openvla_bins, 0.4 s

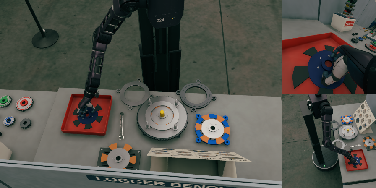R -309 122 1554, 24 84 49, -91 37 -18, 31, tips 13 9 91, 13 70 91, 5 36 62, -8 34 54, -18 33 49. Base. Camera 2170, -7 -58 -81

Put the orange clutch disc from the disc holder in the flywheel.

127 120 118 128 128 128 101 128 128 128 128 128 128 128 128 128 128 128 128 128 128 128 128 128 128
